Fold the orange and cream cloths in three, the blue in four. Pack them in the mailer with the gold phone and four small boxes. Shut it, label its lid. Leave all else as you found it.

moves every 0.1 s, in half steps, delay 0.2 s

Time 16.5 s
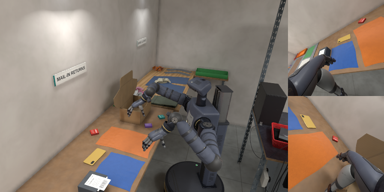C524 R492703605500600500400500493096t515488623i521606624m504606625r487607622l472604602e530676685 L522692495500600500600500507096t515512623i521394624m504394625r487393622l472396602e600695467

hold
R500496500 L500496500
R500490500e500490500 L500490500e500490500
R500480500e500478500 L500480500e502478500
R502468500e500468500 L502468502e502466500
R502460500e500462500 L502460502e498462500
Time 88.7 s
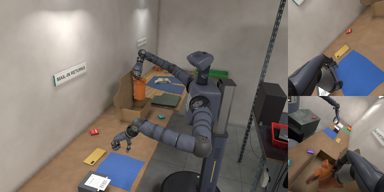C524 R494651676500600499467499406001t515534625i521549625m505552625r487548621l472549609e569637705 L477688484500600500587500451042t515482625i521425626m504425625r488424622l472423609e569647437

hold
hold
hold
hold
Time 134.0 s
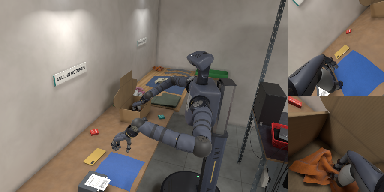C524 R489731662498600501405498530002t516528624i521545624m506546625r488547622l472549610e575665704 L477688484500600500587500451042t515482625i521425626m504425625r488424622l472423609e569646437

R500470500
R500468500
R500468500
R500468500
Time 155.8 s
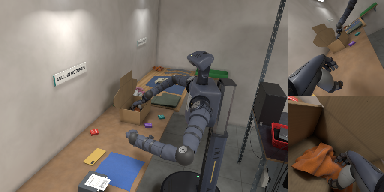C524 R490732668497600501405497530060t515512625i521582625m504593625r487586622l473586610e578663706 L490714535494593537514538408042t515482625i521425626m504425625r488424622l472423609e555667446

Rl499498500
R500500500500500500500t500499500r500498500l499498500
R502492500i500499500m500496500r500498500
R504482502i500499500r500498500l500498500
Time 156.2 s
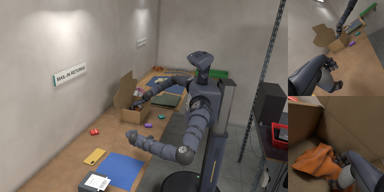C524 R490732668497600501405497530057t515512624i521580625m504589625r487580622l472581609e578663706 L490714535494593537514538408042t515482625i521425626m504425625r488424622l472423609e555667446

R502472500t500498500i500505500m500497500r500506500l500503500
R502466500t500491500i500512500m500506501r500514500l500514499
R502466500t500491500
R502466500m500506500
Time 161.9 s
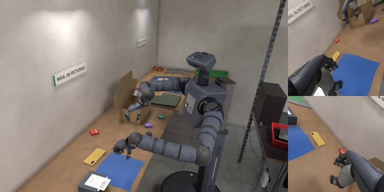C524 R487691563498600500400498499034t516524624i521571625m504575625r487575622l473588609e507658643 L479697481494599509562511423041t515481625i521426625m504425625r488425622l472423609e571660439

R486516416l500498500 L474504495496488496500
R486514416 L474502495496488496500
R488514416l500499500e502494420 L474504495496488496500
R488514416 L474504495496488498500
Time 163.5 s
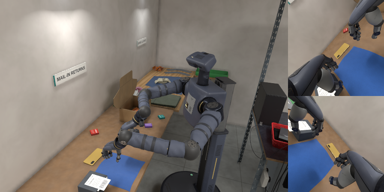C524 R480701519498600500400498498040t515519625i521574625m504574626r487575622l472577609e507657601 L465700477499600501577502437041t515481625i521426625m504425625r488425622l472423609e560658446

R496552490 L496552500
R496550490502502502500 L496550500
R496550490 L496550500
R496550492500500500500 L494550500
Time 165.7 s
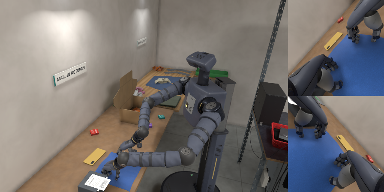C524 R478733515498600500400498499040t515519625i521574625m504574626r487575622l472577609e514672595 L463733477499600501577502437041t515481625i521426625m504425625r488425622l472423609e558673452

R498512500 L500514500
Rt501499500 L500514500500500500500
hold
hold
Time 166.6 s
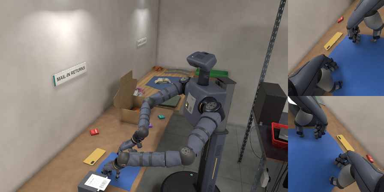C524 R478733515498600500400498499036t514520624i521571625m504570626r487571622l472574609e514672595 L463733477498600501578502437037t514481624i521429626m504429626r488429622l472425609e558673452

Rt501505500i500496500r500494500l500495500 Lt501495500i500506500m500505500r500505500l500505500
Rt501505500i500496500m500495500r500494500l501494500 Lt501494500i500506500m500506500r500505500l500505500
Rt501506500i500496500m500494500r500494500l501494500 Lt501499500i500506500m500505500r500505500l500505500
Rt501506500i500496500r500494500l500494500 L498516502i500506500m500506500r500505500l500505500
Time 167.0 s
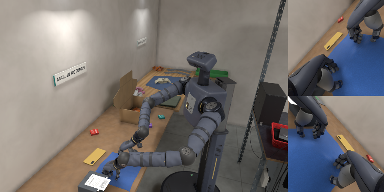C524 R478733515498600500400498499028t514522624i521566625m504564626r487563622l472568609e514672595 L463733477498600501578502437029t514479625i521436626m504435626r488435622l472432609e558673452

R496510502t501507500i500496500m500495500r500494500l500494500 Li500506500m500506500r500505500l500506500
Rt501502500i500496500m500494500r500494500l500494500 Li500506500m500506500r500505500l500506500
Ri500496500r500494500l500494500 Lt501498500i500507500m500506500r500505500l500506500
R496512500i500495500m500494500r500494500l500494500 L500514500i500507500m500506500r500505500l500506500
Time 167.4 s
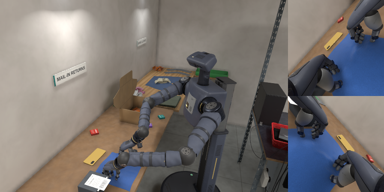C524 R478733515498600500400498499018t515526625i521561625m504557626r487556622l472560609e514672595 L463733477498600501578502437023t514480625i521443626m504443626r488441622l472438609e558673452

R496512500i500495500m500494500r500494499l500494500 Li500507499m500506500r500505500l500506500
Ri500495500m500494500l500494500 Li500506498m500506499r500505500l500506500
Ri500495500m500495500 L500516500t501489499m500502499r500507500l500506500
Ri500495500 Lt502476495i499509496m501504497
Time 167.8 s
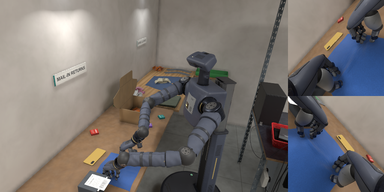C524 R478733515498600500400498499014t514525625i521557625m504551626r487549622l472554610e514672595 L463733477498600501578502437016t514480625i521450625m504449626r488446622l472445610e558673452

Ri500495500 Lt504465489i498512494m501507496
Ri500494499 Lt504467488i498512494m501509496
Rt501511498i500496498m500498498
Rt502523494i499492496m500496497 Lm500508497
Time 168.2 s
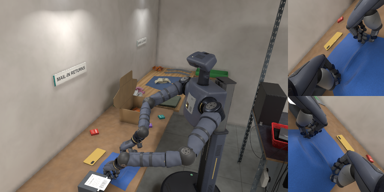C524 R478733515498600500400498499009t514525625i521551626m504546626r487547621l472549610e514672595 L463733477498600501578502437000t514466622i521459622m505454623r488453622l472451610e558673452

Rt504534488i498488494m501493495 Lt504474489
Rt503530488i498488494m501493496 Lt504473489
R498512502
R498512500t502529488 Lt505473489
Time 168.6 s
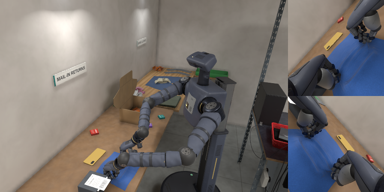C524 R478733515498600500400498499000t516533623i522547624m504545624r487547621l472549610e514672595 L463733478498600501578502437000t514466623i521459622m503454624r488453622l472451610e558673452

hold
Ri495487494
hold
Rt502529487i495486493 Lt505473488
Ri497484492
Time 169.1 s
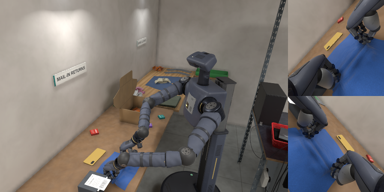C524 R478733515498600500400498499000t517534624i523548625m505545624r487547621l472549610e514672595 L463733478498600501578502437000t514465623i521458623m503454624r488453622l472451610e558673452

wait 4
R498506502 L498508498
R498500502 L498502498
R498494500 L500496498
R498488500 L500490498
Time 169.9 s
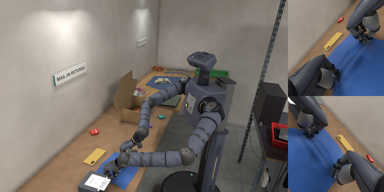C524 R478733515498600500400498499000t516535623i521548625m505545624r487547621l472549610e514672595 L463733478498600501578502437000t514465623i521458623m503454624r488453622l472451610e558673452

R500486500 L500484500
R500484502 L500482502
R498478504 L500478502
R498472504 L500472504
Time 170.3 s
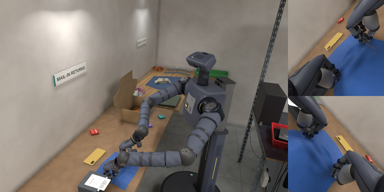C524 R477731515498600500400498499000t516535623i521548625m505545624r487547621l472549610e513671596 L463731477498600501578502437000t514463623i521457623m502454625r488453622l472451610e558672451

R498468504 L500468504
R500468504 L500468504
R500468504 L498468504
R500468504 L498468504
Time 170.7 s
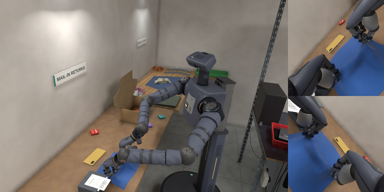C524 R477724516498600500400498499000t516535623i521548625m505545624r487547621l472549610e512668597 L463725478498600501578502437000t514463623i521457623m502454625r488453622l472451610e559669450

R498468504 L498468506
R498468504e492478504 L500468506
R498468504 L500468504
R498470504 L500470504
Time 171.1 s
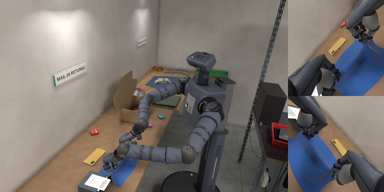C524 R477717517498600500400498499000t516535623i521548625m505545624r487547621l472549610e510665598 L462718479498600501578502437000t514463623i521457623m502454625r488453622l472451610e558667449

R500482502 L500480504
hold
R500500500
hold
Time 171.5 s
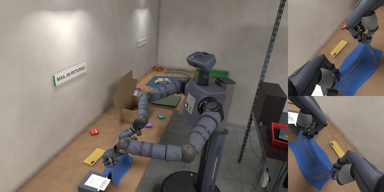C524 R477712518498600500400498499000t516535623i521548625m505545624r487547621l472549610e509663599 L463713480498600501577502437000t514463623i521457623m502454625r488453622l472451610e558665449

hold
L500500500
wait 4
R500486504 L498486504
R498470506 L496470506
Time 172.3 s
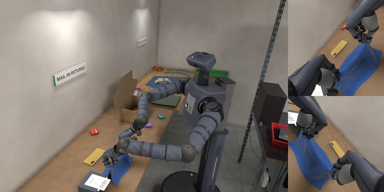C524 R476713518498600500400498499000t516535623i521548625m505545624r487547621l472549610e509663599 L462713480498600501578502437000t514463623i521457623m502454625r488453622l472451610e558665449

R496462508 L496462508
R494464508 L496464508
R494466508 L496464508e494478498
R496466508e492470504 L496464508
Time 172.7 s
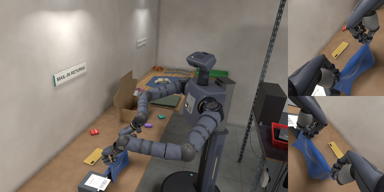C524 R476706519498600500400498499000t516535623i521548625m505545624r487547621l472549610e508660600 L462707481498600501578502437000t514463623i521457623m502454625r488453622l472451610e557663449

R496464508e492466504 L496464508498500500500
R494466508e494474506 L494468510
R482482514e494484512 L482482514
R468498521e494494516 L468498521
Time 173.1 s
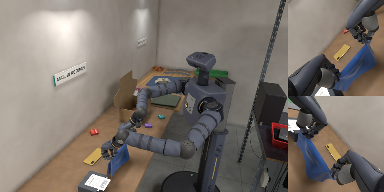C524 R475699520498600500400498499000t516535623i521548625m505545624r487547621l472549610e507654602 L461699483498600501578502437000t514463623i521457623m502454625r488453622l472451610e555658449

R460506525 L460504525
R460506525 L460504525
R462504523 L462504523
R462504523 L464504523
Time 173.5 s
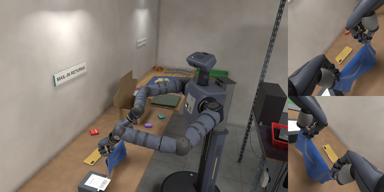C524 R468698525498600500400498499000t516535623i521548625m505545624r487547621l472549610e506653606 L454698487499600501577501437000t514463623i521457623m502454625r488453622l472451610e548658456

R462504523 L462504523
R462504525 L462504525
R462504525 L462504525
R466506523 L464506523
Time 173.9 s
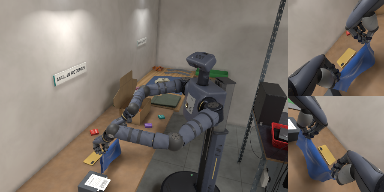C524 R460699530498600500400498499000t516535623i521548625m505545624r487547621l472549610e505654609 L446699492499600501577501437000t514463623i521457623m502454625r488453622l472451610e540657464

R478512512 L478512512
R492518504 L492518504
R500522498 L500522498
R502522498 L502522498
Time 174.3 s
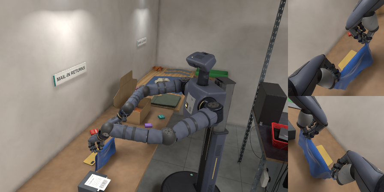C524 R454701534498600500400498499000t516535623i521548625m505545624r487547621l472549610e505655611 L440701496499600501577501437000t514463623i521457623m502454625r488453622l472451610e536658471

R502524500 L502524500
R502522502 L502522502
R508520498502500502500 L508520498500500504500
R516518494502500506500 L516520494502500506500
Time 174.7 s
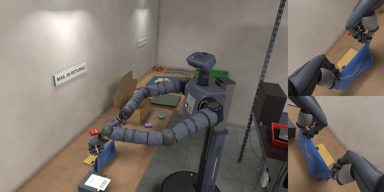C524 R454706533498600500400498499000t516535623i521548625m505545624r487547621l472549610e505658611 L440706495499600501578501437000t514463623i521457623m502454625r488453622l472451610e536660471

R522518492502500506500e502506498 L520520492502500506500
R520518494502500506500e502506498 L520518494502500506500
R520518494502500506500e502506496 L520518494502500506500
R520520494502500506500 L520520494502502504500
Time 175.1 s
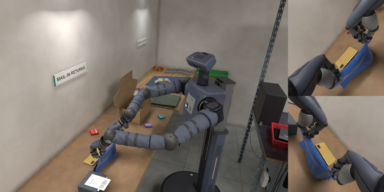C524 R457710532495600502400495499000t516535623i521548625m505545624r487547621l472549610e506659610 L443710494495600501577505437000t514463623i521457623m502454625r488453622l472451610e540663467

R520516494502500506500 L520516494504502506500
R520514494502500506500 L520514494504500508500
R520516494502500506500 L520514492502498508500e527508473
R520516492502500508500 L520514494502500506500
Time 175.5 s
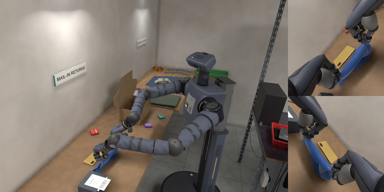C524 R461714531491599503400491499000t516535623i521548625m505545624r487547621l472549610e506661609 L447714493491600503577509436000t514463623i521457623m502454625r488453622l472451610e546668461

R520514494502500508500 L520514494502500506500
R520514494504500508500 L520516494502500506500
R520514494502500508500 L518514494504500508500
R520514494502500506500 L520514494504500508500
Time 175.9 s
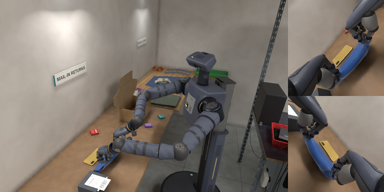C524 R465718529484599505401484499000t516535623i521548625m505545624r487547621l472549610e507664607 L451718492485599505576515437000t514463623i521457623m502454625r488453622l472451610e553670455

R518514494502500506500 L520514494502500508500
R520514492502500508500 L520514494502500506500
R520514494504500508500 L520516492502500506500
R520514494504500506500 L520514494502500508500
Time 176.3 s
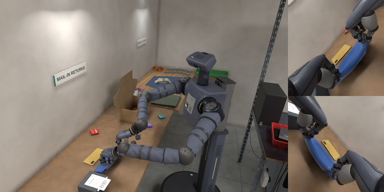C524 R469721528479598507402479498000t516535623i521548625m505545624r487547621l472549610e509666605 L455721490479598507575521437000t514463623i521457623m502454625r488453622l472451610e559673452

R522514494502500508500 L522514494504500508500
R522514494502500508500 L522512494504500508500
R522512492502500508500e512524488 L522512492502500508500
R522512492504500510500e514528488 L524512492502502510500
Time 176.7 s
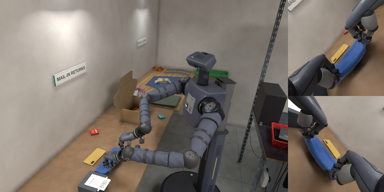C524 R473724526473596509404474498000t516535623i521548625m505545624r487547621l472549610e510668602 L459724489474596509574526438000t514463623i521457623m502454625r488453622l472451610e565676448

R524512492504500510500e514526488 L524512492504500510500
R524512492502500508500e514524488 L524512494504500508500
R524512492502500508500e516526488 L522512494502500508500
R524512494504500510500e516524488 L522512492502500508500
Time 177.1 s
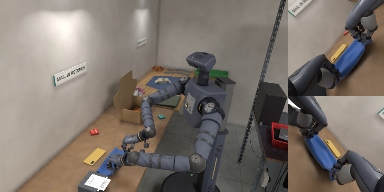C524 R477726525468594511405468497000t516535623i521548625m505545624r487547621l472549610e512673600 L463726487468594511572532438000t514463623i521457623m502454625r488453622l472451610e571678446

R522512494504500510500e516524486 L524514494504500508500
R522514492502500508500e516522488 L522512492504500508500
R518510494502500506500e516522490 L518510494502500508500
R514506496502500506500e514520494 L514506496502500506500
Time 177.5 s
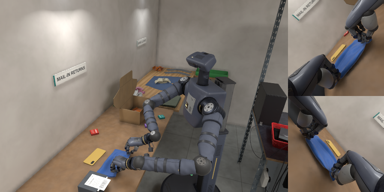C524 R483729523461591514408461496000t516535623i521548625m505545625r487547621l472549610e516679596 L469729485462591514570538439000t514463623i521457623m502454625r488453622l472451610e579681444

R512506498e512518494 L512506498502500504500
R512506496502500504500e512518496 L510504496502500504500
R512504496502500504500e514518494 L512506496500500504500
R512504496500500504500t504523489e512516496 L512506496500500504500
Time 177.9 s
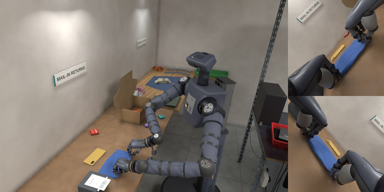C524 R486730522458589515409458496000t515538623i521548625m505543623r487547621l472549610e519684595 L471730484458589515568542440000t514463622i521457623m502454625r488453622l472451610e583682443

R506502498500500504500e508510498
hold
hold
hold
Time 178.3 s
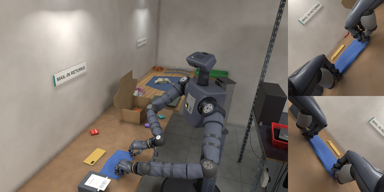C524 R488731521455588515411455495000t515541622i521548625m505544624r487547621l472549610e521686594 L473731483456588515567544440000t514463622i521457623m502454625r488453622l472451610e585683443

R500500502 L502500500
Rt503521491m500494497 Lt504476490i498512494
R502500500t502513495i499493497m499501499r500505501l499505500 Lt503483494i499502499m502502498r499493501l499495500
R502498500t501495501i500511502m499515502r499516502l499513501e506510500 L502498500t502500500i500487502m501488500r498482503l498487501
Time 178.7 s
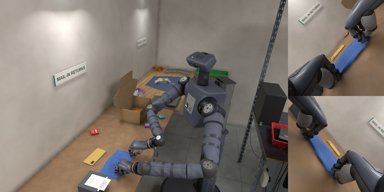C524 R487731521455588515411455495000t515541622i521548625m506545624r487547621l472549610e521686595 L473731483456588515567544440000t514463623i521457623m502454625r488453622l472451610e585683443

R502496500t500483503i501520501m498522501r499520501l499520501e508514502 L502496500t501513502i501475503m500481501r499478500l499480501
R502498500t500480503i501519500m499520501r500514500l500515500e508514502 L502496500t501518502i501477501m501479500r500484499l501481500
R502498500t500485502i499514500m499514500r501507499l502511499e508512502 L502496500t500514502i500484500r501491498l502488499
R502498500i499507500r501506499l502506499e508512502 Li500494499
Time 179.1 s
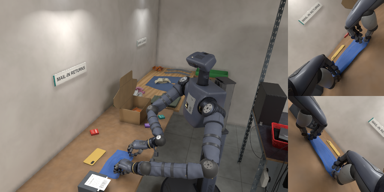C524 R488731521455588516411455495019t515529624i522564626m505564626r486565622l471567610e522688595 L474731483456588515567544440020t515471624i521436626m503437626r487433622l471432611e585683443

R502498500t500497500i499503500l501504499e508512502 L504498500t500503500
R502498498e508512500 Lt500503500i500499500
R502496498r500501500 L502498498
R504496500 L502498498t500501500
